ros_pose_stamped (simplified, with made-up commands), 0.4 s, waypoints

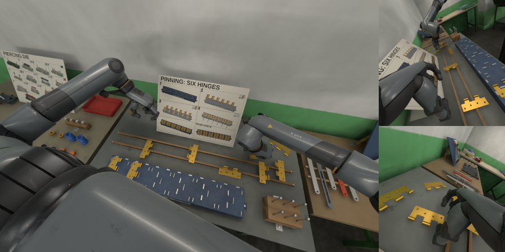R 537 -117 41, 21 9 -97, 27 -96 -3, 28, tips 17 16 108, 27 77 109, 6 44 75, -13 40 67. L 399 380 178, -21 -6 -98, -36 93 2, 30, tips 17 -15 108, 27 -78 109, 6 -44 75, -13 -40 67. Base. Head 26 54. Camera 116 32 675, 53 26 -81, 44 -90 0
right_pose: {position: {x: 0.5367, y: -0.1172, z: 0.0410}, orientation: {x: -0.984, y: -0.134, z: -0.110, w: 0.033}}
right_gripper: {position: 0.0282}
right_thumb: {thumb_x: 0.0170, thumb_y: 0.0155, thumb_z: 0.1077}
right_index: {index_x: 0.0267, index_y: 0.0768, index_z: 0.1092}
right_middle: {middle_x: 0.0056, middle_y: 0.0437, middle_z: 0.0746}
right_ring: {ring_x: -0.0131, ring_y: 0.0399, ring_z: 0.0666}
left_pose: {position: {x: 0.3986, y: 0.3795, z: 0.1779}, orientation: {x: 0.184, y: -0.977, z: 0.008, w: 0.109}}
left_gripper: {position: 0.0297}
left_thumb: {thumb_x: 0.0168, thumb_y: -0.0146, thumb_z: 0.1083}
left_index: {index_x: 0.0268, index_y: -0.0777, index_z: 0.1092}
left_middle: {middle_x: 0.0056, middle_y: -0.0439, middle_z: 0.0748}
left_ring: {ring_x: -0.0131, ring_y: -0.0403, ring_z: 0.0667}
base: {forward: 0.0000, left: 0.0000, turn_left: 0.000}
head: {pan: 0.450, tilt: 0.940}

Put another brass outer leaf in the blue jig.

right_pose: {position: {x: 0.5612, y: -0.1105, z: 0.0004}, orientation: {x: -0.985, y: -0.135, z: -0.108, w: 0.027}}
right_gripper: {position: 0.0285}
right_thumb: {thumb_x: 0.0170, thumb_y: 0.0153, thumb_z: 0.1077}
right_index: {index_x: 0.0266, index_y: 0.0769, index_z: 0.1092}
right_middle: {middle_x: 0.0056, middle_y: 0.0439, middle_z: 0.0745}
right_ring: {ring_x: -0.0131, ring_y: 0.0399, ring_z: 0.0667}
left_pose: {position: {x: 0.3987, y: 0.3794, z: 0.1779}, orientation: {x: 0.184, y: -0.977, z: 0.008, w: 0.109}}
left_gripper: {position: 0.0306}
left_thumb: {thumb_x: 0.0169, thumb_y: -0.0149, thumb_z: 0.1082}
left_index: {index_x: 0.0269, index_y: -0.0775, index_z: 0.1092}
left_middle: {middle_x: 0.0056, middle_y: -0.0442, middle_z: 0.0750}
left_ring: {ring_x: -0.0133, ring_y: -0.0408, ring_z: 0.0665}
